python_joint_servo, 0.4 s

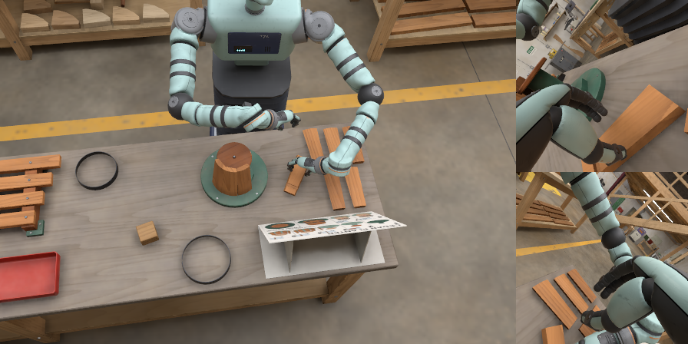R joints 82 22 -41 84 131 -92 -10, 434 105 1060, -11 22 -97, -33 91 25, 29, tips 13 18 105, 18 60 106, 4 60 105. L joints 64 51 -56 75 148 -93 -60, 507 167 865, -3 -16 -99, 39 91 -16, 45, tips 13 -11 105, 17 -68 105, 4 -69 106. Torso joints 226. Base. Camera 1271 -78 2381, -45 5 -89, 3 100 4
right.servo_j([1.423, 0.389, -0.722, 1.470, 2.292, -1.607, -0.176])
right.gripper.move(0.029)
right.move_thumb(0.013, 0.018, 0.105)
right.move_index(0.018, 0.060, 0.106)
right.move_middle(0.004, 0.060, 0.105)
left.servo_j([1.113, 0.896, -0.973, 1.305, 2.576, -1.615, -1.054])
left.gripper.move(0.045)
left.move_thumb(0.013, -0.011, 0.105)
left.move_index(0.017, -0.068, 0.105)
left.move_middle(0.004, -0.069, 0.106)
torso.move(0.226)
base.move(0.000, 0.000, 0.000)

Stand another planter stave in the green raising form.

right.move_thumb(0.013, 0.019, 0.104)
right.move_index(0.018, 0.061, 0.106)
right.move_middle(0.004, 0.059, 0.105)
left.servo_j([1.110, 0.863, -0.983, 1.230, 2.612, -1.665, -1.075])
left.move_middle(0.004, -0.068, 0.105)
